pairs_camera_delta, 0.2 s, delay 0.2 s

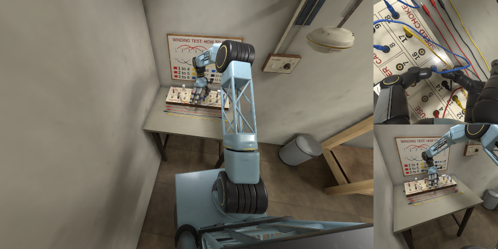R 143 -225 1053, 19 82 53, -72 49 -49, 20, tips 0 -21 158, 30 125 156, 0 22 160, -30 123 159. Base. Camera 787, 0 -59 -81

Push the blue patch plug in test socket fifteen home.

position x=+1 y=-1 z=-3 rotation rx=-0.2 ry=-2.7 rz=+1.0 grip=-3 thumb thumb_x=+0 thumb_y=+0 thumb_z=+0 middle middle_x=+0 middle_y=-2 middle_z=+0 ring ring_x=+0 ring_y=+2 ring_z=-1 | base forward=+0 left=+0 turn_left=+0.0
